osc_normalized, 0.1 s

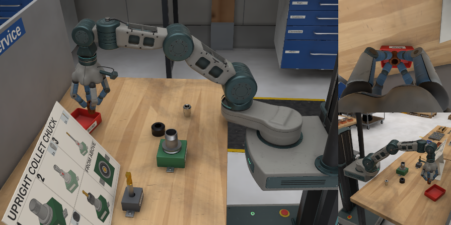R 718 -52 129, 11 0 -99, 91 41 10, 26, tips 0 -22 156, 22 0 157, 0 23 157, -23 0 157. Base. Camera 381 1015 834, 5 -81 -58, -100 -2 -5

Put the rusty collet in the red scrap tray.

[0.094, -0.051, -0.018, -0.003, -0.012, 0.000, 0.85, 0.000, 0.000, 0.000, 0.000, 0.000, 0.000, 0.000, 0.000, 0.000, 0.000, 0.000, 0.000, 0.000, 0.000, 0.000]
